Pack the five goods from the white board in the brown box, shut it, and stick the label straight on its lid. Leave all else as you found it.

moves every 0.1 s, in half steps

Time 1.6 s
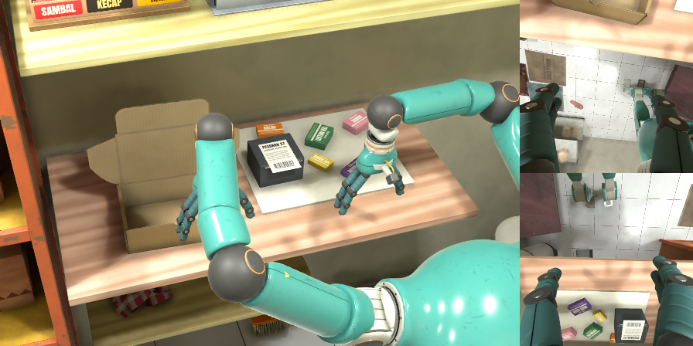C542 R574787553500600500407500463126t500425646i512574647m488574647e641743582 L490777523499600500593501538126t500575645i512426647m488426647e501735451

hold
hold
L497502500501496499500
L494502500504488499500e489514494
L490504501507480499500e480526491
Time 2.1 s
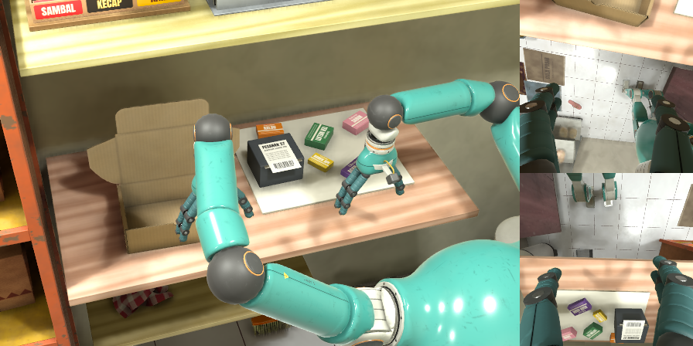C542 R575787553500600500407500463126t500425646i512574647m488574647e641743582 L489778523500600502591500542126t500575645i512426647m488426647e500737450

L487508504509474497500e476534493
L487510507509468494500e470540495
L487512513510464493500e466546500
L490514521511460492500e465552507
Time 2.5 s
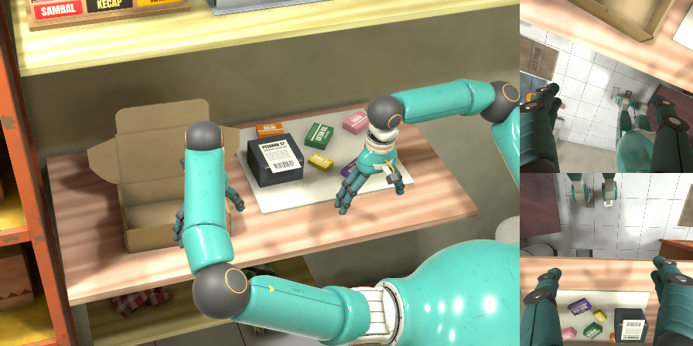C542 R574787553500600500407500463126t500425646i512574647m488574647e641743582 L486780525502600510578492562126t500575645i512426647m488426647e494745449

L495516530511458492500e463558517
L501514538511456492500e463558528
L508510548510456490500
L516506557511458489500e470550549
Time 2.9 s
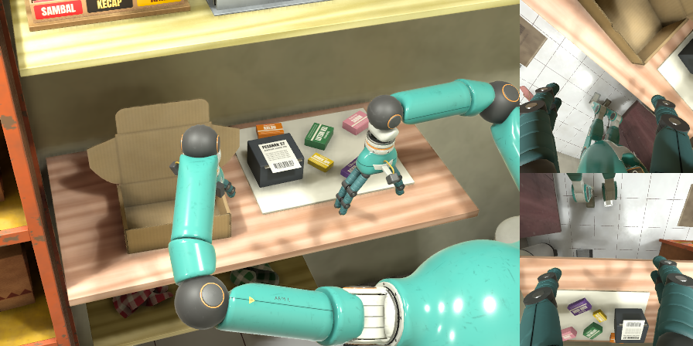C542 R574787553500600500407500463126t500425646i512574647m488574647e641743582 L486782533504598520553481583126t500575645i512426647m488426647e486759455

L523502561510460490500e477540554
L532494564509462492500e482530562
L539488565509466492500e487528566
L542484563510468493500e492520566
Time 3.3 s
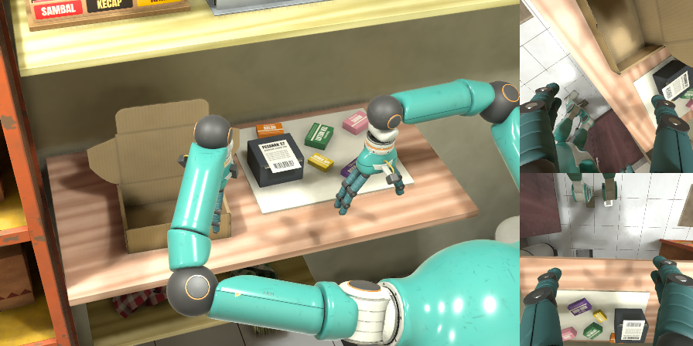C542 R574787553500600500407500463126t500425646i512574647m488574647e641743582 L493781548505596529526471592126t500575645i512426647m488426647e481766469

L540480556509472494500e498510561
L541478547507476496500e502500554
L536480540507480496500
L529482530507484499500
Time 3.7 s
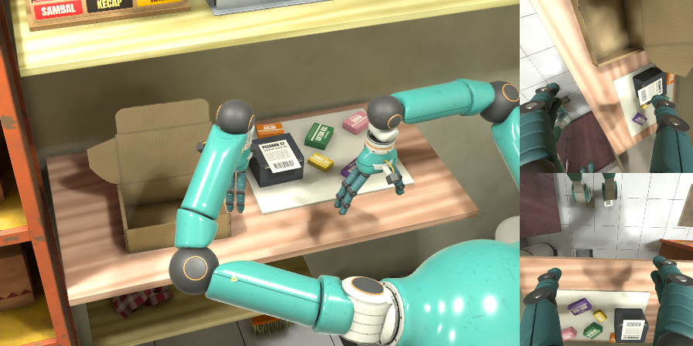C542 R574787553500600500407500463126t500425646i512574647m488574647e641743582 L501777559502594535507465593126t500575645i512426647m488426647e481767482

L520488520504490499500
L511494511
L504498504501498499500
hold
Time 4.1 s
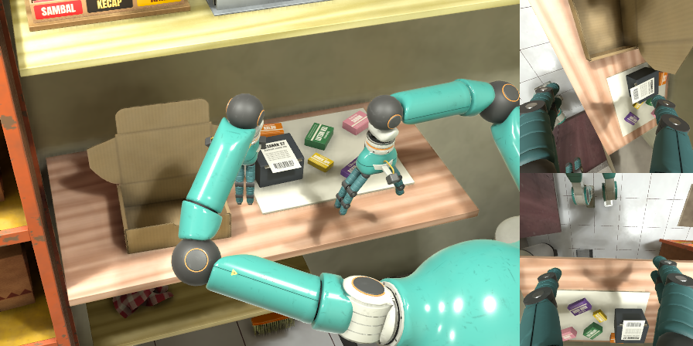C542 R574787553500600500407500463126t500425646i512574647m488574647e641743582 L504775562501593537502463593126t500575645i512426647m488426647e482767486

hold
hold
B501502501
B505506505
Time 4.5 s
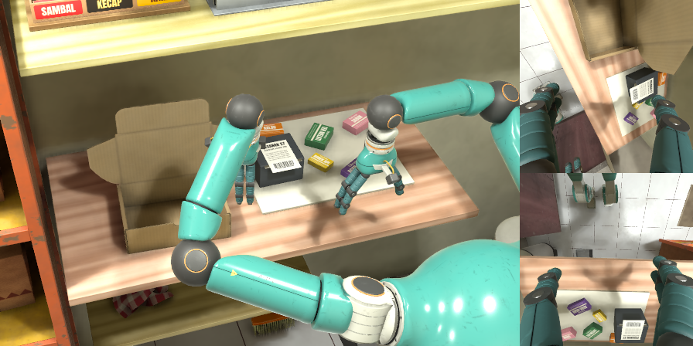C542 R574787553500600500407500463126t500425646i512574647m488574647e641743582 L504775561501593538501462593126t500575645i512426647m488426647e482767485

B510512511
B515518517
B520524521
B523528524
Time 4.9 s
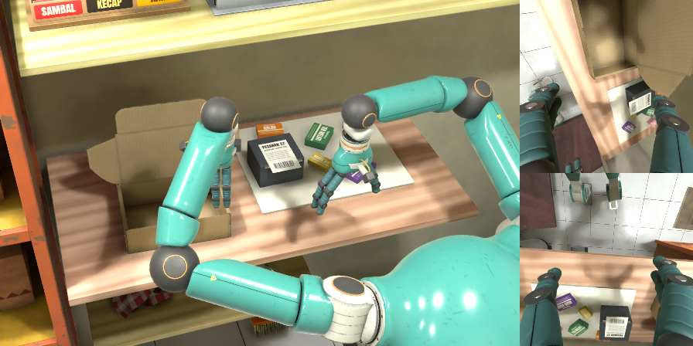C542 R559787554500600500409500458126t500425646i512574647m488574647e627743586 L488775558499593538496462593126t500575645i512426647m488426647e472767482

B525531527
B527533530
B528535531
B528535531
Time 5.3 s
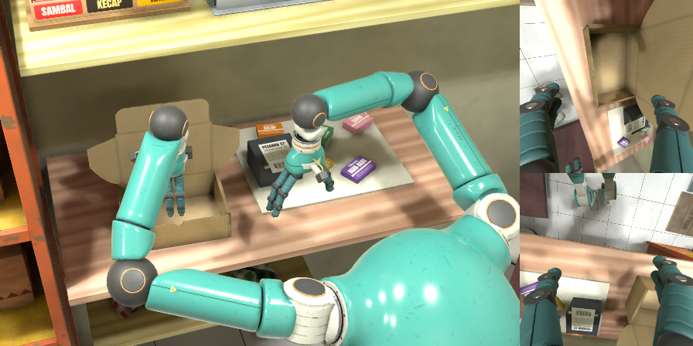C542 R533787553500600500414500449126t500425646i512574647m488574647e598743591 L462775551495593537488462592126t500575645i512426647m488426647e454767473

B527534530
B526532528
B524530526
B520526523
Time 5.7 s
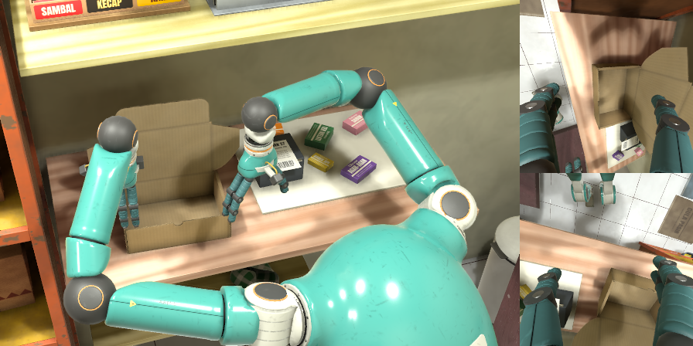C542 R509788550501600500418500442126t500425646i512574647m488574647e570743593 L439775541492593537480462590126t500575645i512426647m488426647e437767463

B517521519
B512515514
B508509508
hold
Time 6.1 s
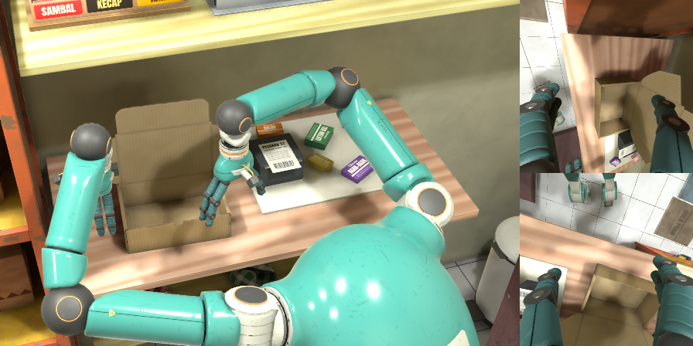C542 R499788547501600500421500439126t500425646i512574647m488574647e556743593 L429775537491593537477462590126t500575645i512426647m488426647e428767457

hold
hold
hold
hold
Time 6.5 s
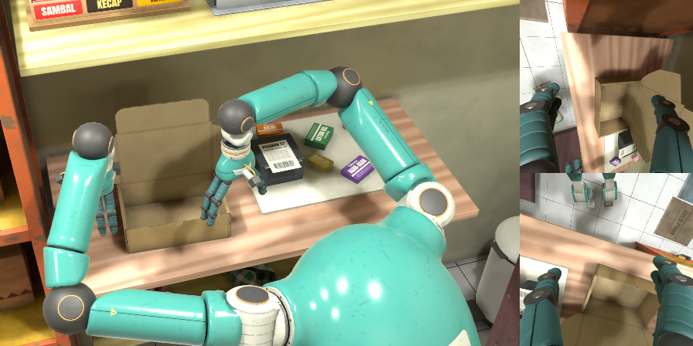C542 R500787547500600500421500439126t500425646i512574647m488574647e556743593 L430775537491593536477462590126t500575645i512426647m488426647e428767457

hold
hold
hold
R520504520500510500500t500508500i500492500m500492500
R542510540497520500500t500512500i500488500m500488500
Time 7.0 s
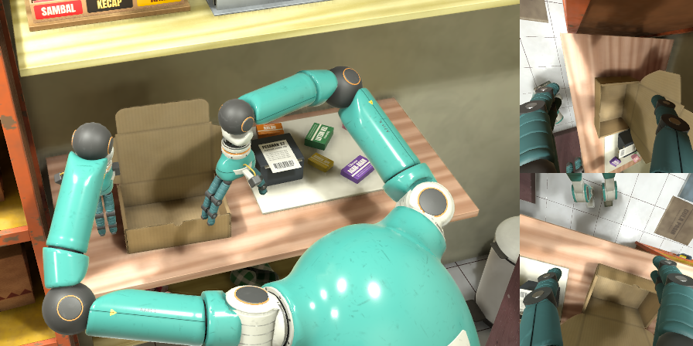C542 R501788549500600500419500442126t500427646i512572647m488572647e558743595 L429775537491593537477462590126t500575645i512426647m488426647e428767457

R564514563494530500500t500511500i500489500m500489500
R580516579494538500500t500509499i500490499m500490499e604512558
R588518584494544500500t500507500i500489500m500489500e620514554
R591520587494546500500t500506500i500496500m500496500e628520545
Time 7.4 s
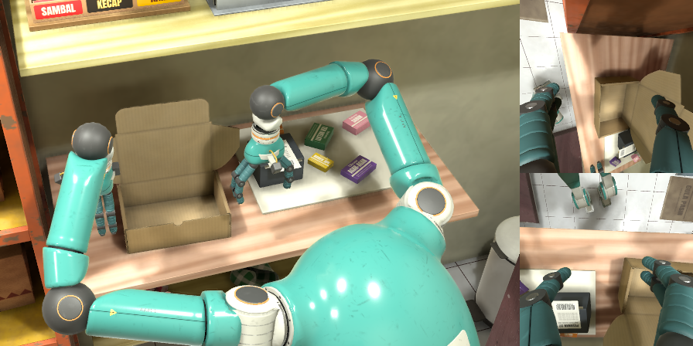C542 R517791565499600496406498466099t500441646i512556647m488556647e579746607 L430775537491593537477462590126t500575645i512426647m488426647e428767457

R592520589496546499500t500506500i500495500m500495500e630522532
R591520587496546499500t500499500i500498500m500498500e630524518
R590520589494548500500t500507501i500489500m500489500e630524504
R590520589494548500500t500502500i500498500m500498500
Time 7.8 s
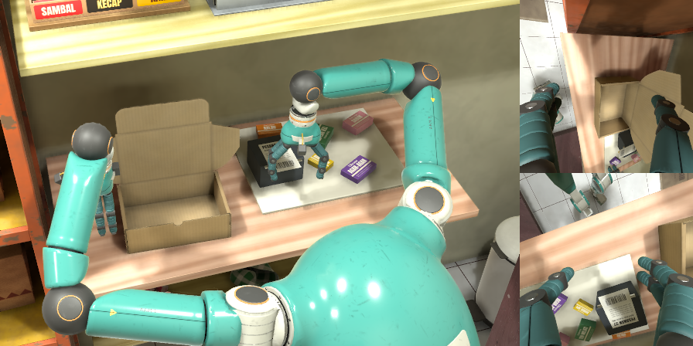C542 R537796584497600492400497502090t500444646i512551647m488551647e609751612 L429775537491593537477462590126t500575645i512426647m488426647e428767457

R592518589496548499500t500504500i500498500m500498500
R592520589496546499500t500500499i500503500m500503500
R592520589496546499500
R591520587496546499500
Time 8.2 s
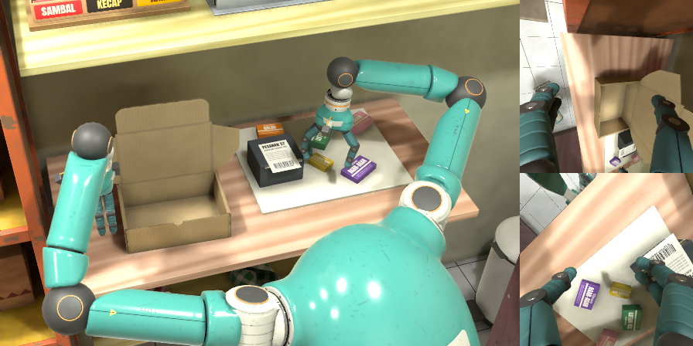C542 R558801604493599489407498538085t500448646i512550647m488550647e634757606 L430775537491593537477462590126t500575645i512426647m488426647e428767457

R588520584496544499500
R581518577496540499500
R564514560497530500500
R543510541499520499500
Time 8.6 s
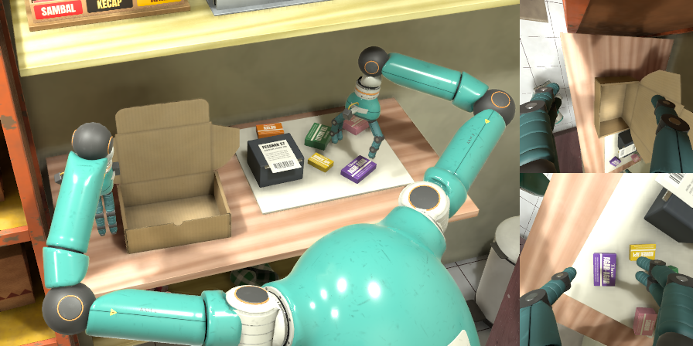C542 R575804620490599488423500563086t500448645i512551647m488551647e648760599 L430775537491593537477462590126t500575645i512426647m488426647e428767457

R521504521500510500500
hold
R500500500
hold
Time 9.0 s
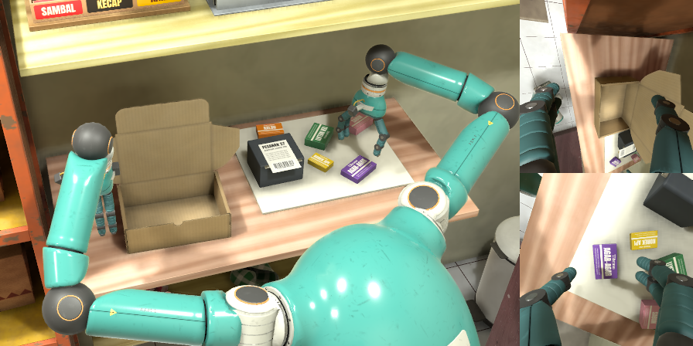C542 R578805623489599488426500567086t500448645i512551647m488551647e649760597 L429775537491593536477462590126t500575645i512426647m488426647e428767457

R500504500t500506500i500497500m500497500
R501522501i500496500m500496500
R506542503i500496500m500496500
R508556503i500496500m500496500
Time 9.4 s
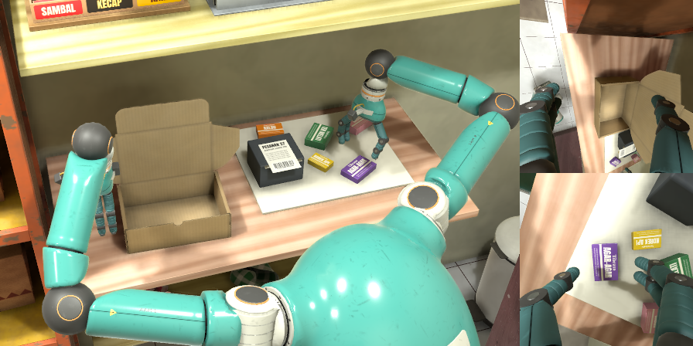C542 R578810623489599489425500567078t500453645i512548647m488548647e650761597 L429775537491593536477462590126t500575645i512426647m488426647e428767457

R508562503t500501500i500496500m500496500
R506556503t500501500i500495500m500495500
R504546501t500502500i500495500m500495500
R501540501t500503500i500495500m500495500
